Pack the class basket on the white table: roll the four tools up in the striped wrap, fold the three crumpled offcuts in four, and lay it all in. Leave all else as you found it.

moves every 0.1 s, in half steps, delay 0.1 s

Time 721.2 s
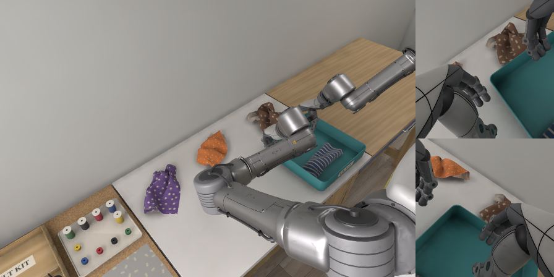C544 R583711479502598480431515571041t514522634i525579635m506580635r489581631e678614471 L552711450519598494554485417042t514478634i525421635m507420635r489419631e494662367

R452492503508500499500 L432494477501500506500e460486466
R449494503 L431496481501500506500
R447500499506500499500 L430500485501500506500
R444504499 L430502488499502504500
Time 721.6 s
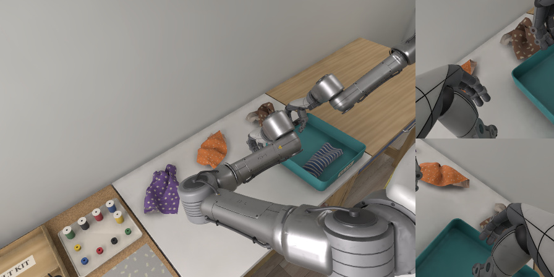C544 R574711480502599484431513572041t514522634i525579635m506580635r489581631e668616474 L539711446515599494554487417042t514478634i525421635m507420635r489419631e485660359

R443504498506498499500 L430504488499502504500
R442504500 L427504488500502503500
R440504498504496498500e435508507 L427504488500502503500e470482466
R441504497506496499500e434508506 L429504487499502504500
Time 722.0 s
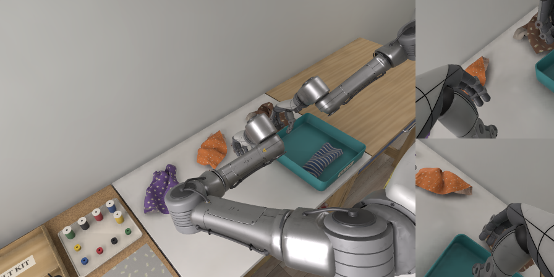C544 R562712481503599486431512571041t514522634i525579635m506580635r489581632e656618476 L524712444513599494553488416042t514478634i525421635m507420635r489419631e479657351

R443504498 L429504487501502506500
R443504498504498501500 L429506490502502504500
R442502500506498499500 L429506490500502503500
R442504500504498498500 L430504488499502504500
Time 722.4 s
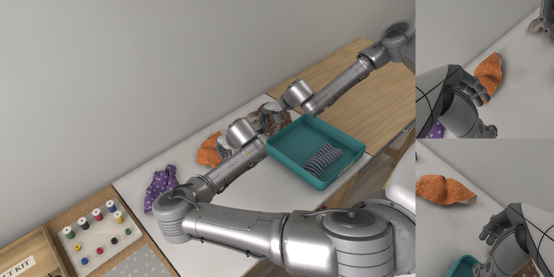C544 R549714481504599490429510570041t514522634i525579635m506580635r489581631e644621476 L509714443509599494552490415042t514478634i525421635m507420635r489419631e474654344

R443504498504498498500 L432504489501502506500
R448504497504498501500 L436504490
R456502498504498501500 L446504491500502503500e488486483
R471502498 L462502493
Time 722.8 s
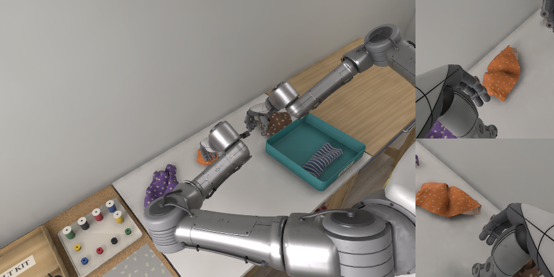C544 R537715481505600492428509569041t514522634i525579635m506580635r489581631e633623475 L494715441507600493551491414042t514478634i525421635m507420635r489419631e471652338

R484500500 L480498497
R496498499 L494498498
hold
R501498498 L501498498
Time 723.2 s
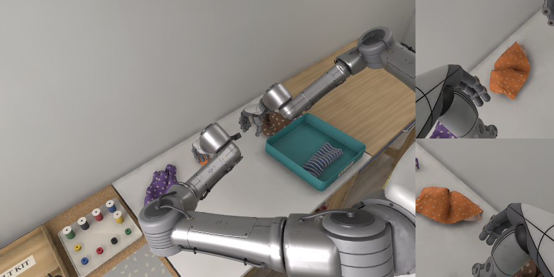C544 R534715481505600493428509569041t514522634i525579635m506580635r489581631e631624475 L490715440506600493550491414042t514478634i525421635m507420635r489419631e470651337

hold
hold
Lt499503501i499495501m500505498r500502500
Lt498513502i497487502m499519486r499515493
Lt496522501i495476501m499532465r499529477
